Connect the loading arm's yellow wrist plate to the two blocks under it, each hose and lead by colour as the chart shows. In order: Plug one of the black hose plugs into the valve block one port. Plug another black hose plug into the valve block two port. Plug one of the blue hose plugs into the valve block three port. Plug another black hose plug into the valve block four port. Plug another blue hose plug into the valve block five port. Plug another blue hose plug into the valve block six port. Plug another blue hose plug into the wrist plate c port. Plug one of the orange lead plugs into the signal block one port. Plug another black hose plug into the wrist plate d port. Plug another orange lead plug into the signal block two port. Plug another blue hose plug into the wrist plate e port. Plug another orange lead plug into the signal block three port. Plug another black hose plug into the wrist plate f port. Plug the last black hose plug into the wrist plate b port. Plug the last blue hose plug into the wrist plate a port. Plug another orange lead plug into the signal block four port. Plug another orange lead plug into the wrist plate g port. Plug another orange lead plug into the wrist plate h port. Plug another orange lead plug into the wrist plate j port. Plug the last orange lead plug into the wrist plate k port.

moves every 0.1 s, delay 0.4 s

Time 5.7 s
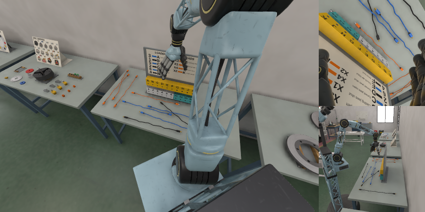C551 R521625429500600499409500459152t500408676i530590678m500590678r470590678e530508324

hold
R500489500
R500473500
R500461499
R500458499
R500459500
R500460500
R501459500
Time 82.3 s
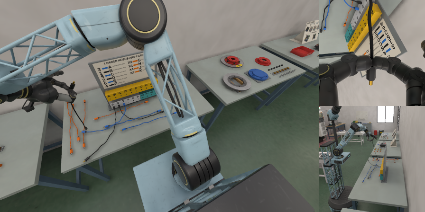C551 R386603362513569571423462551000t500488659i530595676m500510661r470594677e485531352

R497550521498484500500e515508522
R523552526497484500500e537499528
R539551528497484500500e548499533
R543550528497485500500e551503535
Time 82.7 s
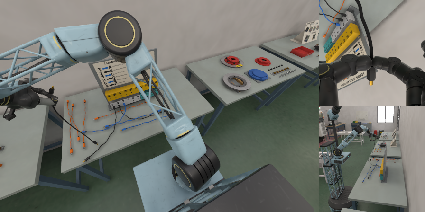C551 R360614361496570571412463531000t500488659i530595676m500510661r470594677e468544355

R541550527495486499500e550507535
R540548526494486499500e550510534
R541547527493486499500e552514533
R542549528493486499500e554518533
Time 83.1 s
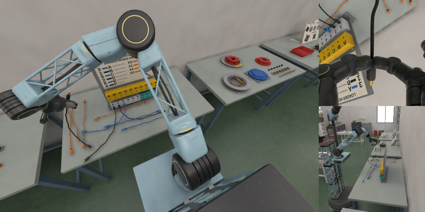C551 R369633370483572568407465514000t500488659i530595676m500510661r470594677e478544363

R542550528493486499500e556523532
R543551528492486499500e557526530
R544551528491486499500e559530528
R543551529490485498500e560532525
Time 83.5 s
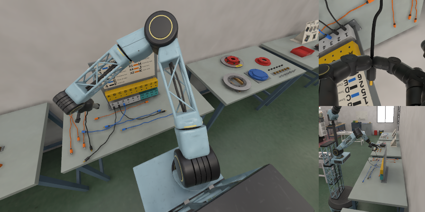C551 R385653380472577557406467498000t500488659i530595676m500510661r470594677e499548377

R541549528489486498500e556532520
R536544525487487498500e548528514
R532539523487488497500e540525511
R530536523488489497500e534527510
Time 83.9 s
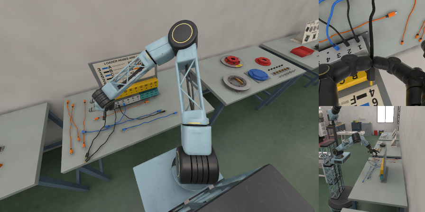C551 R403675391463583541407468482000t500488659i530595676m500510661r470594677e522559389

R528534523489490497500e531533511
R527533523489490497500
R525532526489491497500
R523533531488491497500e526556513
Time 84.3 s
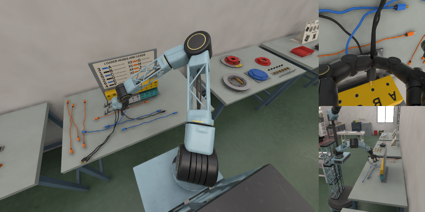C551 R419695402461591516411467469000t500488659i530595676m500510661r470594677e546574397

R519532533489492497500e517555512
R509526533493495498500e501537509
R499516528497498499500
R496508516500499499500
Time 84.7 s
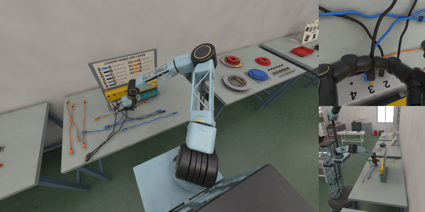C551 R430709412464593496414465462000t500488659i530595676m500510661r470594677e557592402

hold
R501499501t500519486i500499500m500470476
R501499500t500516489i500497501m500474481r500498501
Rt500513492i500495502m500479486r500494502
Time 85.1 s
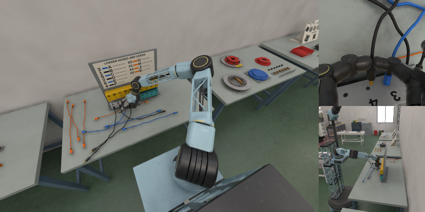C551 R432717423466593487416463461000t500488659i530595676m500510661r470594677e558603405

Rt500511493i500497501m500482489r500496501
Ri500499500r500499500
Ri500502499r500503499
hold
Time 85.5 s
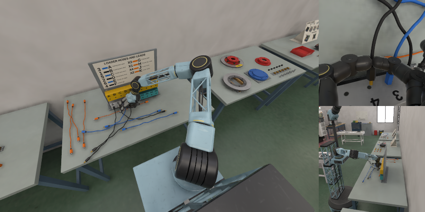C551 R432717423466593488415464460000t500488659i530593677m500510662r470594677e557604405

hold
Ri500502499r500502499
hold
R500501501498500504500
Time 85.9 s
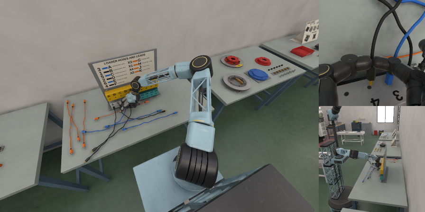C551 R432717423466593488415464460000t500488659i530592677m500510662r470592677e557604405

R499503503495500509500
R500504505495500511500t500512492m500481487
R499502506496500509500t500514491i500501500m500478485
R498501505498500505500t500515490m500476483
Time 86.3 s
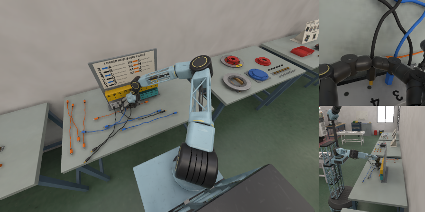C551 R432717423466593488416464460000t500488659i530594676m500510662r470594676e557604405

R498501504
R497500505
R498500506
R499497505504501499500t500513491i500498501m500479485r500499501
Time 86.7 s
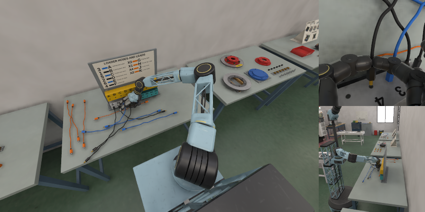C551 R431718425454587482421450463000t500488659i530595676m500510662r470594676e565616404

R500493502509502498500t500511493m500482488e496472498
R500489501513503497500t500513492i500499500m500479486e490459497
R500490501515503496500t500515490m500476483e485450495
R500491501516502497500t500518487m500473480r500501499
